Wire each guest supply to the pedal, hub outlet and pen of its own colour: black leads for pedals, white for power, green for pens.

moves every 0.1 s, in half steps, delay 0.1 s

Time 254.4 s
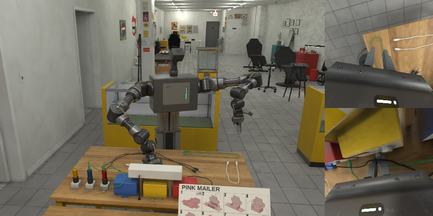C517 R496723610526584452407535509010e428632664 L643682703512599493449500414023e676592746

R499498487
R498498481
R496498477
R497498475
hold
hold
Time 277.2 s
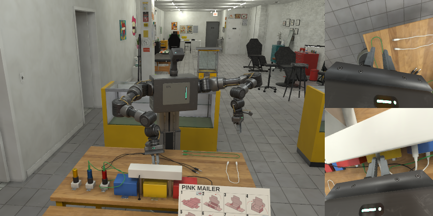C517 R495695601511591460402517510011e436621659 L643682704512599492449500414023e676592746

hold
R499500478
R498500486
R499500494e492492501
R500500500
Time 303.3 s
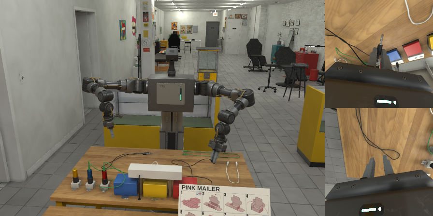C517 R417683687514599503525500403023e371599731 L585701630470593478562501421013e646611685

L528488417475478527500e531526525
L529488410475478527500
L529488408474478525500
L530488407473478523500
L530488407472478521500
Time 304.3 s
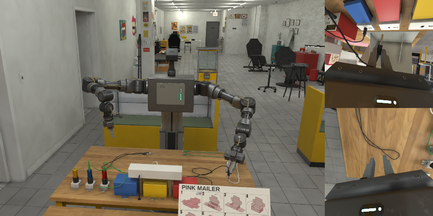C517 R417683687514599503525500403023e371599731 L599697587457556429586500449013e648630689

L499534459479486512500
L495538474483488510500
L492532486487492506500
L495522494493494503500
L496510495
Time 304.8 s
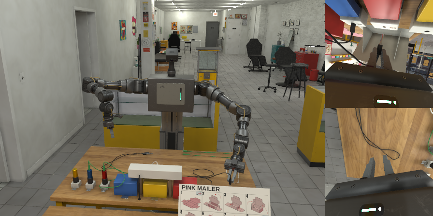C517 R417683687514599503525500403023e371599731 L599705580461543419590500456013e642642688

L497504499
hold
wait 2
L500500500
L500502500
L502508499
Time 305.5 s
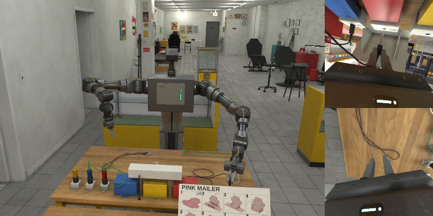C517 R417683687514599503525500403023e371599731 L598705580461543419590500457013e641642688

L502516499
L502518499
L500514500
L502510499
L500508500
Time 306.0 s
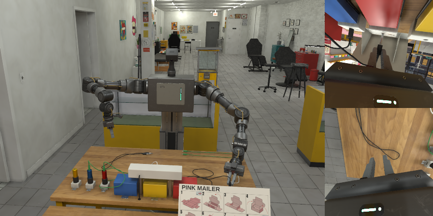C517 R417683687514599503525500403023e371599731 L599709580461543419590501457013e640645688

L500508500
L500508500
L500508500
L500504500
hold
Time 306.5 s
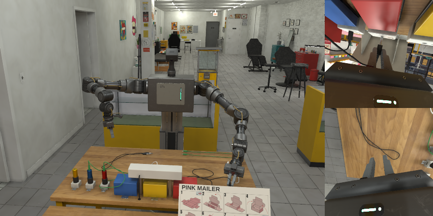C517 R417683687514599503525500403023e371599731 L599711580461543419590501457013e639646688

hold
L500506500
L500516500
L500522500
L500524500
L500530500
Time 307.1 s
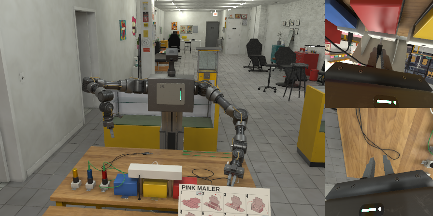C517 R417683688514599503525500403023e371599731 L599712580461542418590500457013e638647688

L500530500502500499500
L500534500
L500540500
hold
hold
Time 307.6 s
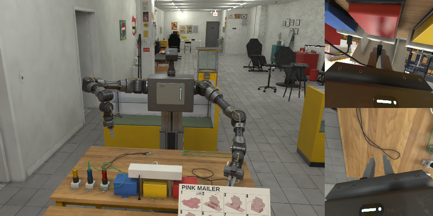C517 R417682688514599503525499403023e371599731 L599715580461540417590500457013e635652688

hold
L500522500
hold
hold
L499526498
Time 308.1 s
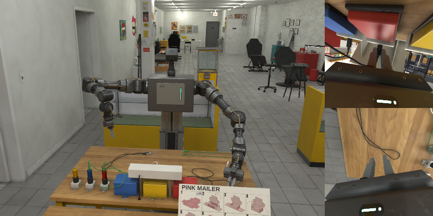C517 R417683688514599503525499403023e371599731 L599716580461540417590500457013e635652688

L499528498
hold
L499524498
L499514498
L500504500
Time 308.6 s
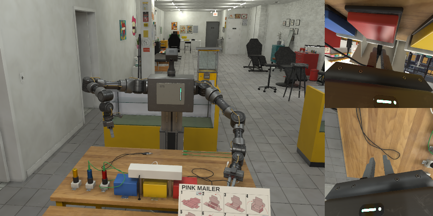C517 R417683688514599503525499403023e371599731 L599716580461540417590500457013e634652688

L499498498
L499494498
L499492498
hold
hold
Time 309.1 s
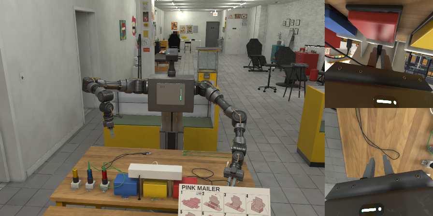C517 R417683687514599503525500403023e371599731 L599716580461543419590500457013e636650688

L499492498498500501510
hold
hold
hold
hold
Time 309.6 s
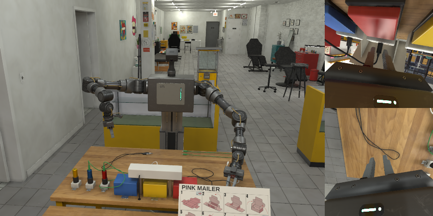C517 R417683687514599503525500403023e371599731 L599715580461542418590500457023e636650688

hold
hold
hold
L501494506
L505488511e516482502
L508476518e530472508
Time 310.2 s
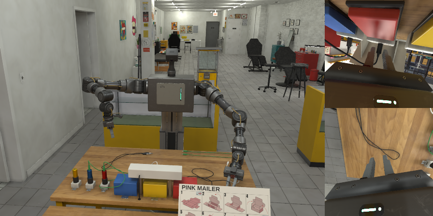C517 R417683687514599503525500403023e371599731 L599715580461542418590500457023e636650688

L513466525502500499500
L518452536505500498500
L521444546511500495500
L522442554516500493500
L522448563524500489500
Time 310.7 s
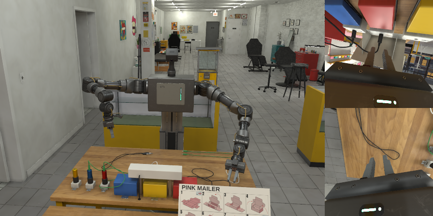C517 R417683687514599503525500403023e371599731 L603704588462547420591500458023e651635694

L521464572529500487500
L518478579533500485500
L517494587535500484500
L516506589536500483500
L515512592538500483500
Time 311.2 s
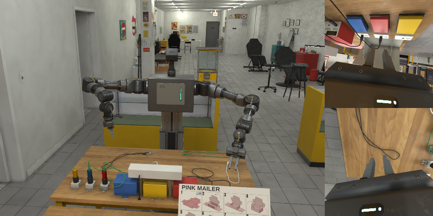C517 R417683687514599503525500403023e371599731 L608698607470570435591500458023e660622701

L513512593538500483500
L516512594538500483500e502466499
L516514594541498484500e496464491
L516514594541498484500e492474488
L514518595540498482500e492482486
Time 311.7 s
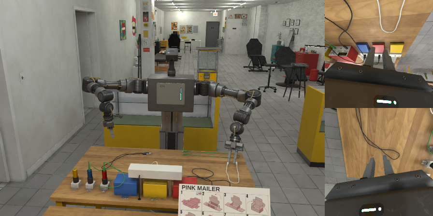C517 R417683687514599503525500403023e371599731 L612701631482590460591500459023e661614702

L514524595538500483500e488488483
L514528595538500483500
L517530596539498484500
L517530596541498484500
L517530596538498483500
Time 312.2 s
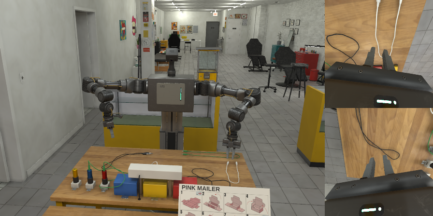C517 R417683687514599503525500403023e371599731 L616707654496599491591500460023e659613698

L513528593538498483500
L513524586535498486500e478504471
L512520574532500488500e476492476
L509514553522500490500e480494476
L505508535515500493500
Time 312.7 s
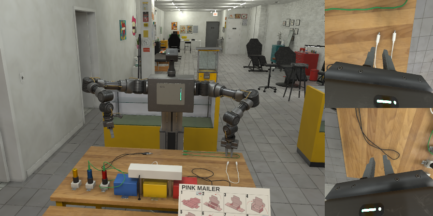C517 R417682687514599503525500403023e371599731 L620712675508598520592500460023e654613693

hold
L501500506
hold
hold
hold
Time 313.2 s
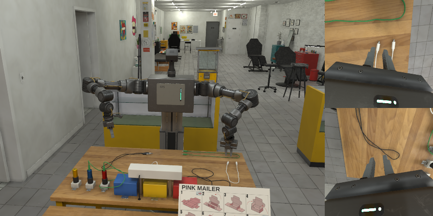C517 R417683687514599503525500403023e371599731 L620713678510597524592500460023e653614692

L500508500504500498500
L500516500507498497500
L500530500513498494500
L499540498516498493500
L499548498518498492500
L499548498516498493500
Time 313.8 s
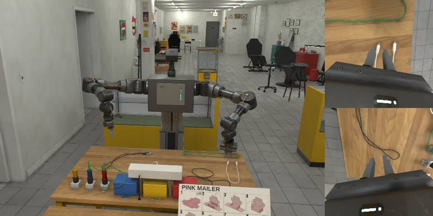C517 R417683687514599503525500403023e371599731 L620719678513594532592500461023e648617687

L499540498509498496500
L500532500504498498500
L501522502
L501512502
L500504500500500500500
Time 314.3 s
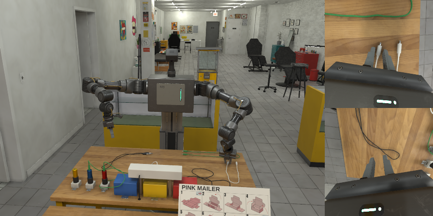C517 R417683687514599503525500403023e371599731 L620728678516591539593500463023e640625682

hold
L500500500
L500500500500500500477
hold
hold
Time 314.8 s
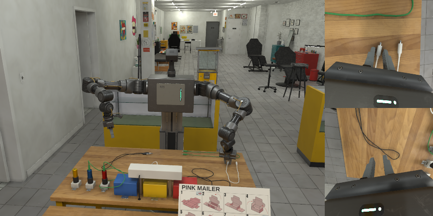C517 R417683687514599503525500403023e371599731 L620729678516590540593500463019e640625682

hold
hold
hold
L500494500
L500486500
L493472494500498500500
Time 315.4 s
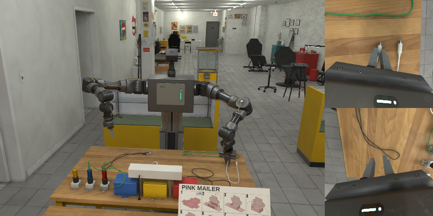C517 R417683687514599503525500403023e371599731 L620729678516590540593500463010e640625682

L484458490500494500500e494464492
L470446478500488500500e484452483
L461440472500482500500e480454480
L456446470500476500500e481464482
L453454469500470500500e478464481
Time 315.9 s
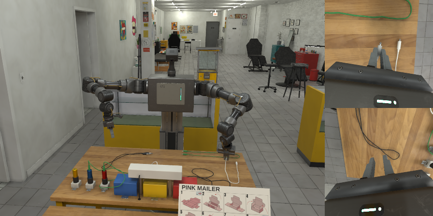C517 R417683687514599503525500403023e371599731 L614717673512591541596500472010e637615679

L457470473502466499500e480478485
Re500500500 L461482476501462502500e490492493
L462490480501460502500
L462492480500458500500
L465500481500458500500
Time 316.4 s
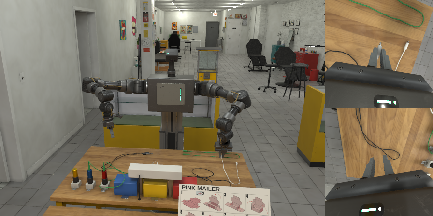C517 R417682687514599503525499403023e371599731 L604710667500590543600500500010e635612677

L464496479498458501500
L464496479498458501500
L464494479500458500500
L464496479500460500500
L464496479500460500500
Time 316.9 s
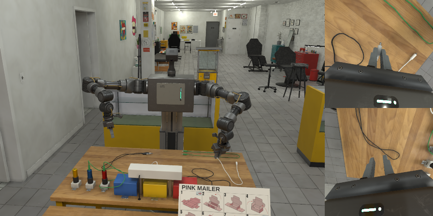C517 R417683687514599503525500403023e371599731 L594710662484591539592500539010e636616678

L464496479500458500500
L464496479500458500500
L464496479498458501500
L466494478498458501500
L466494478500458500500
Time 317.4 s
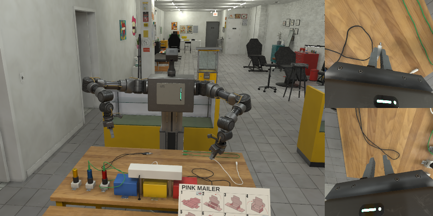C517 R417683687514599503525500403023e371599731 L585709656471591531572500569010e639619680

L465494476500458500500
L465496476500458500500
L465496476498458501500
L467496475498458501500
L468498477500458500500
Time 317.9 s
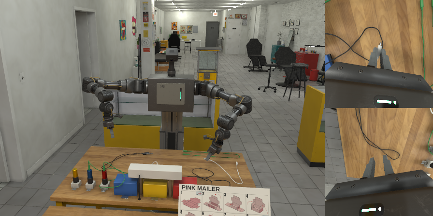C517 R417683687514599503525500403023e371599731 L576707650462591518543500591010e640623682

L467500475500458500500
L465504476500458500500
L465506476500458500500
L468506477500460500500
L470508476500458500500
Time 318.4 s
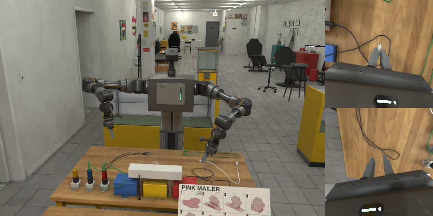C517 R417683687514599503525500403023e371599731 L568708645459591505511500599010e640626682

L470508476498458501500
L470510476498458501500
L468508477500458500500
L470510476500458500500
L470508476500458500500e474510486
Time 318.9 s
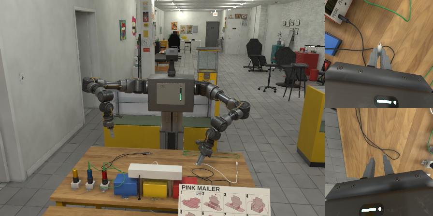C517 R417683687514599503525500403023e371599731 L560710639460591488471500596010e636632681

L470510476500458500500
L470508476500458500500
L470508478500460500500
L472508477499460498500
L472508477499458498500
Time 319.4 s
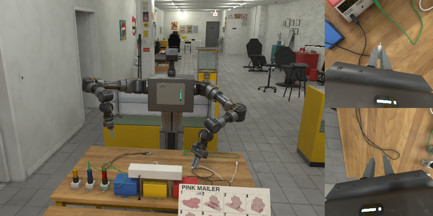C517 R417683687514599503525500403023e371599731 L552713633467591475439500579010e627635677

L470510478500458500500
L472510477500458500500
L472508477500458500500
L472508477500458500500
L472508477500458500500
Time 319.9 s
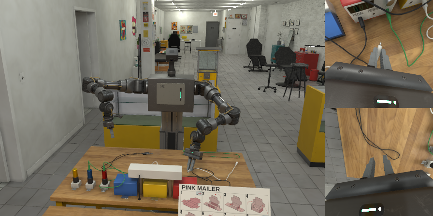C517 R417683687514599503525500403023e371599731 L545715627478591465415500552010e615639673

L475512474500460500500e440506483
L478514471499464498500
L483518462499468498500
L488520455500472500500
L496524451500476500500
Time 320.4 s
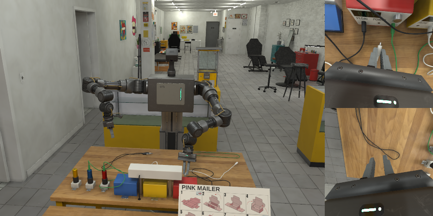C517 R417683687514599503525500403023e371599731 L540719619491591460403500522010e600641670

L498522457498482501500
L499516468498488501500
L499510478500492500500
L501504488
hold
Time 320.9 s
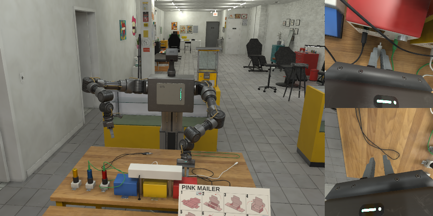C517 R417683687514599503525500403023e371599731 L539723610496591459400500510010e593643669

hold
hold
L501500493
L500500485
L499500483
L499500487
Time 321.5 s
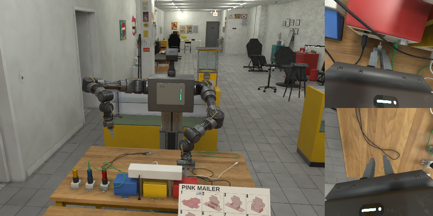C517 R417683687514599503525500403023e371599731 L539723608496591459401500510010e591642669

L500500489
L500500489
L500500489
L500498489
L500500491
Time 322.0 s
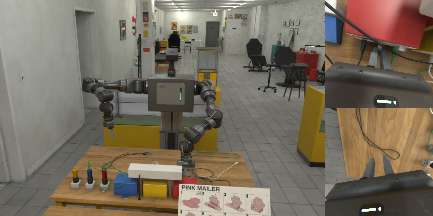C517 R417683687514599503525500403023e371599731 L539723606496591460401500510010e589642669

L500500491
hold
hold
L500500489
L500500485
L500500480
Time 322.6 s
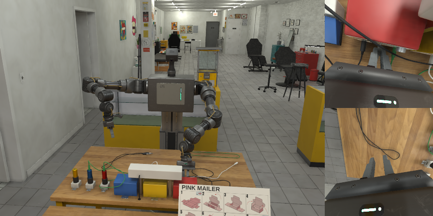C517 R417683688514599503525500403023e371599731 L539723605496592460401500510010e588642669

L500500480
L499500483496498500500
hold
hold
L500500480
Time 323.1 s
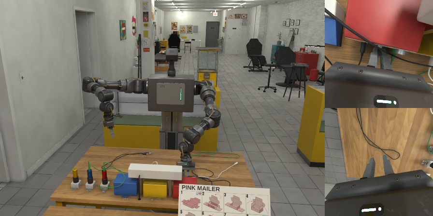C517 R417682688514599503525499403023e371599731 L539723605497592460400501510010e587642669

L499500478496500502500
hold
hold
L501500487
L502498495
